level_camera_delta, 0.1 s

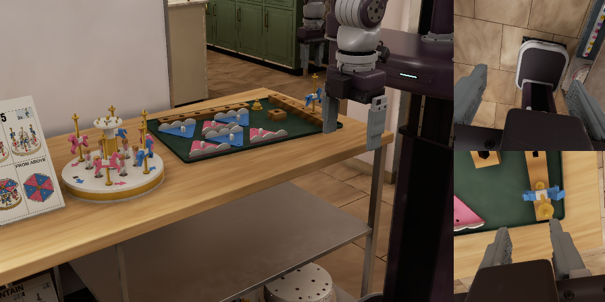R 277 450 1768, -1 100 -2, 88 2 47, 46. L 217 359 892, 0 100 0, -58 0 81, 94. Base. Camera 1466, -1 40 92, 100 2 0

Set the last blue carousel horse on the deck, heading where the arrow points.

R516511514500502498500 L500500500 B500500500
